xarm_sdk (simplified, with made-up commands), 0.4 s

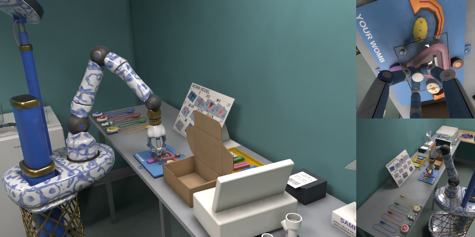R 309 -278 943, 2 -1 -100, 48 -88 2, 10, tips 0 -9 146, 13 8 146, -12 7 146. Base. Camera -632 -1475 1657, 63 70 -34, 73 -68 -5
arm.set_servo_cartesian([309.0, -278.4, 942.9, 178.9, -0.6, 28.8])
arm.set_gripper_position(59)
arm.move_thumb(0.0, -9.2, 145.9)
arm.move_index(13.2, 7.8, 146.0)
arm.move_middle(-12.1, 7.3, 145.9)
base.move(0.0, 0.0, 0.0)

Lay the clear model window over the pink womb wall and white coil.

arm.set_servo_cartesian([309.0, -278.4, 940.7, 178.9, -0.7, 28.8])
arm.set_gripper_position(0)
arm.move_thumb(0.0, 0.3, 140.9)
arm.move_index(-1.4, -0.6, 137.5)
arm.move_middle(1.7, 0.3, 137.5)
